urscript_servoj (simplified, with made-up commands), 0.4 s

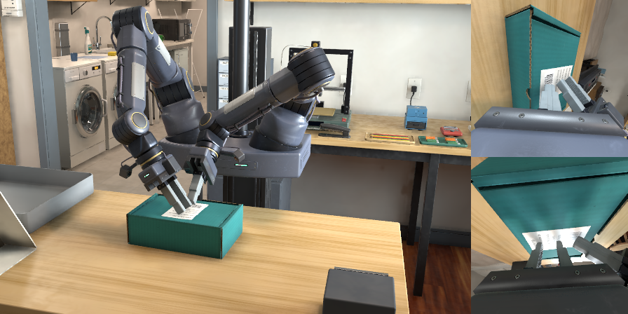R joints -14 56 -9 84 36 41 74, 544 10 93, 3 59 -81, -100 5 0, 28. L joints 6 68 41 121 43 -75 31, 483 12 89, 75 -4 -67, 66 -3 75, 0. Torso joints 528. Base. Camera 1635 426 549, -93 -25 -28, -26 97 1
right: servoj([-0.2409, 0.9854, -0.1556, 1.4673, 0.6285, 0.7190, 1.2840])
right: rq_move(191)
left: servoj([0.1080, 1.1852, 0.7231, 2.1178, 0.7572, -1.3133, 0.5404])
left: rq_move(255)
set_torso([0.528])
set_base([0.000, 0.000, 0.0000])

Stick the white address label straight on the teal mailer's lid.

right: servoj([-0.2503, 0.9011, -0.1834, 1.4985, 0.6036, 0.7789, 1.3109])
right: rq_move(175)
left: servoj([0.1107, 1.1006, 0.8002, 2.1686, 0.8541, -1.3293, 0.5069])
left: rq_move(213)
set_base([0.000, 0.000, -0.0001])
